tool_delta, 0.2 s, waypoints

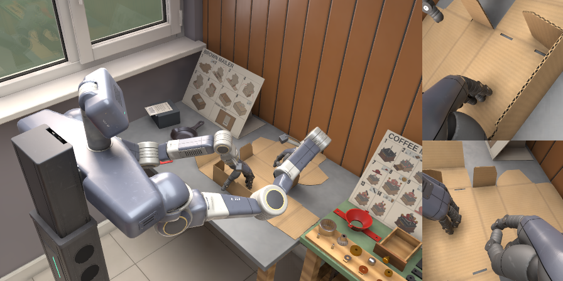R 271 1047 1155, -31 92 -22, -7 21 98, 0, tips 33 78 94, 29 110 121, 5 40 64, -10 38 59, -22 38 55. L 110 1145 1186, -22 97 -9, -89 -24 -38, 96, tips 15 12 123, 21 -106 124, 4 -104 125, -12 -107 122, -28 -103 103. Base. Camera 1175, 0 61 79, 100 -1 0

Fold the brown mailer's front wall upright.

R493506496494514510500t500500500i500500500r500500500l500500500 L498500511496500500500t499499500i500500500m500492500r500501500l500499500 B500500500
